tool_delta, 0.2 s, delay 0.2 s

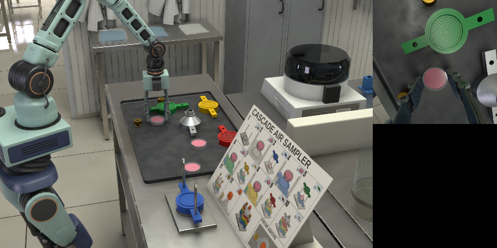R -127 879 1735, -1 100 0, 99 1 15, 55. Base. Camera 910, -1 47 88, 100 1 0

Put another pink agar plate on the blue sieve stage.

R497500479500500500498 B500500500
